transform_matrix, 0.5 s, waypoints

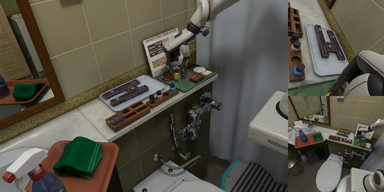R 573 111 68, 0 0 -100, 78 62 0, 5, tips 22 45 176, 23 83 178, 9 62 93, -14 58 82, -30 58 74. Base. Camera -34 878 577, 63 -55 -55, -71 -69 -12
matrix: -0.621 0.784 0.003 0.573 0.784 0.621 -0.002 0.111 -0.004 0.001 -1.000 0.068; gripper: 0.005; thumb: 0.022 0.045 0.176; index: 0.023 0.083 0.178; middle: 0.009 0.062 0.093; ring: -0.014 0.058 0.082; little: -0.030 0.058 0.074
base: 0.000 0.000 0.000

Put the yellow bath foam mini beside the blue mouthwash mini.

matrix: -0.620 0.785 0.004 0.580 0.785 0.620 -0.001 0.169 -0.004 0.003 -1.000 0.129; gripper: 0.000; thumb: 0.022 0.055 0.174; index: 0.024 0.073 0.175; middle: 0.009 0.064 0.089; ring: -0.015 0.060 0.080; little: -0.031 0.060 0.072
